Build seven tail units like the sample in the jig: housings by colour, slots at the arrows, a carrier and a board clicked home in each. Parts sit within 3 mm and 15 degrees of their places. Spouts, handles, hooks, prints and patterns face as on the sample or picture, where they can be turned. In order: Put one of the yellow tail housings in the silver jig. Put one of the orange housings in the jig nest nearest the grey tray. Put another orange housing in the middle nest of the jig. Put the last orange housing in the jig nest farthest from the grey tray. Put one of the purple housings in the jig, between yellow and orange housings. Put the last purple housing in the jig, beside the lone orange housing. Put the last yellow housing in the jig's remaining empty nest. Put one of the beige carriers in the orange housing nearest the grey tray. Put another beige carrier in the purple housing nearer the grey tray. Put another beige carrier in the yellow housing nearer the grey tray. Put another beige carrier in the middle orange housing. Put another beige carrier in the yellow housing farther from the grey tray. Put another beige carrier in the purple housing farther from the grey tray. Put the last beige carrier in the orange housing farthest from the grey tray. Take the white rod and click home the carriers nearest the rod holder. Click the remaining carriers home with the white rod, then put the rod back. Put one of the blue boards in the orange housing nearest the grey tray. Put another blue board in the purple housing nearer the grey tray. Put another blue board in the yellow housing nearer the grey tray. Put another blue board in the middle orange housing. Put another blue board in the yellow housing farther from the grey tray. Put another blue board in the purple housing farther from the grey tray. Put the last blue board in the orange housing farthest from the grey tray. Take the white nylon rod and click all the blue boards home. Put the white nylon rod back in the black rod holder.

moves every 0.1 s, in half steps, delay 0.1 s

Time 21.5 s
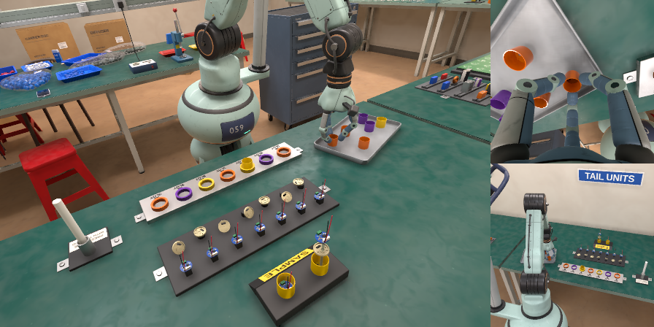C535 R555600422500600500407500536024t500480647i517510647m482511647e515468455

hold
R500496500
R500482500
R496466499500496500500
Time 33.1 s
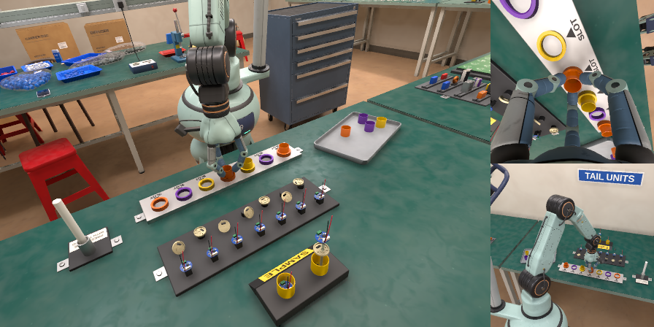C535 R480598390500600500549500587024t500481647i518510647m482511647e484466442

hold
hold
Rt500501500i498499499m502499499
Rt500501500i500500501m501500500
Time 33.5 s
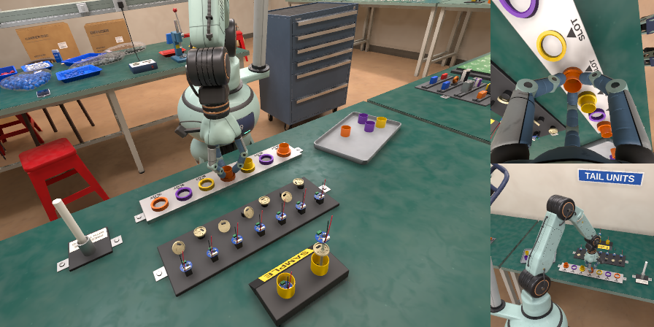C535 R480599390500600500549500587025t500480647i518510647m482511647e484466442

Rt500498500i502501500m498501500
Rt500496500i504502500m496502500
Rt500492499i506503499m494503499
Rt500494500i504503500
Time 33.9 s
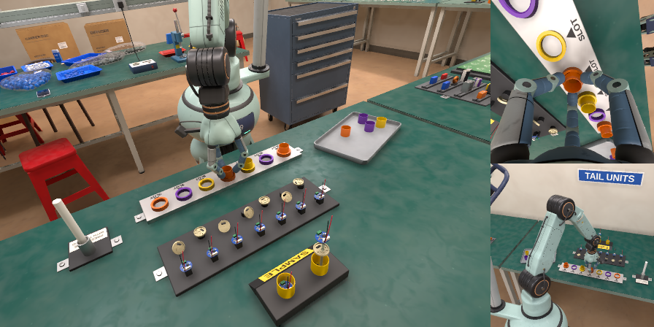C535 R480599390501600500549500587032t500476647i521512647m479512647e484466442

Ri502502500m497501500
Rm499500500
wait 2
R500490500
R500472500
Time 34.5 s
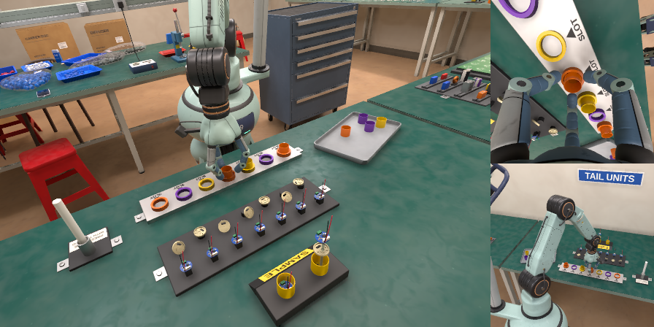C535 R480599390501600500549500587038t500473647i523514647m476513647e484466442

R515466505
R540472517
R568482531
R592490541
